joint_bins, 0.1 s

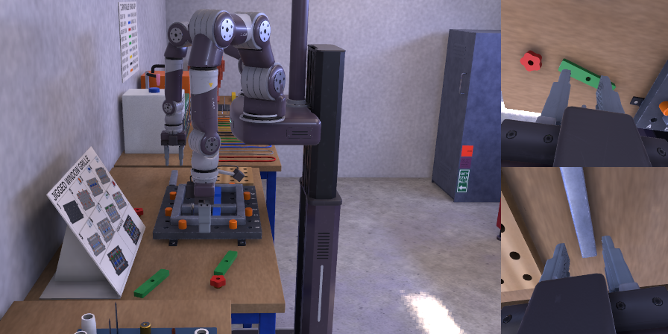R joints 28 59 16 102 -1 3 -118, 370 -350 70, 0 0 -100, 100 3 0, 43. L joints 55 29 46 106 -22 0 -33, 219 411 126, 0 0 -100, 1 -100 0, 35. Torso joints 869. Base. Camera 161 1751 692, -4 -96 -29, -100 4 2

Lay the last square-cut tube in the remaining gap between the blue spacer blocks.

126 128 129 129 128 127 130 116 128 128 128 128 128 128 128 94 128 128 128 128
